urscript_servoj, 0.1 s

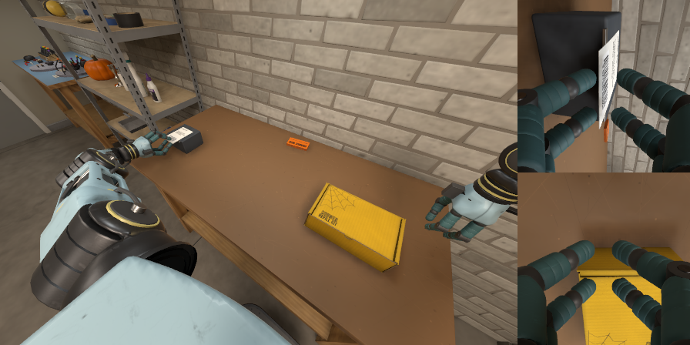R joints 96 37 -94 80 95 -91 -138, 549 -191 1015, 0 0 -100, -100 -1 0, 13, tips 19 -15 131, 19 14 131, -19 15 131, -19 -15 131. L joints 31 79 -100 24 -117 -69 61, 385 773 950, 98 2 -21, 21 0 98, 15, tips 19 18 130, 19 -14 129, -19 -14 129, -19 14 129. Torso joints 715. Base. Head 37 46. Camera 117 50 1416, 55 41 -72, 60 -80 0
servoj([1.6817, 0.6412, -1.6359, 1.3911, 1.6555, -1.5904, -2.4026]) # right
rq_move(225) # right
set_thumb([0.019, -0.015, 0.131]) # right
set_index([0.019, 0.014, 0.131]) # right
set_middle([-0.019, 0.015, 0.131]) # right
set_ring([-0.019, -0.015, 0.131]) # right
servoj([0.5351, 1.3790, -1.7395, 0.4112, -2.0404, -1.2108, 1.0626]) # left
rq_move(220) # left
set_thumb([0.019, 0.018, 0.130]) # left
set_index([0.019, -0.014, 0.129]) # left
set_middle([-0.019, -0.014, 0.129]) # left
set_ring([-0.019, 0.014, 0.129]) # left
set_torso([0.715])
set_base([0.000, 0.000, 0.0000])
set_head([0.6416, 0.8057])

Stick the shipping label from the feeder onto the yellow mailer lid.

servoj([1.6789, 0.6442, -1.6372, 1.3964, 1.6536, -1.5863, -2.4006]) # right
rq_move(224) # right
set_index([0.019, 0.015, 0.131]) # right
servoj([0.5235, 1.2417, -1.7287, 0.1822, -2.0651, -1.2391, 1.1589]) # left
rq_move(206) # left
set_thumb([0.019, 0.020, 0.131]) # left
set_index([0.019, -0.020, 0.131]) # left
set_middle([-0.019, -0.020, 0.131]) # left
set_ring([-0.019, 0.020, 0.131]) # left
set_torso([0.718])
set_base([0.000, 0.000, 0.0002])
set_head([0.6404, 0.8058])
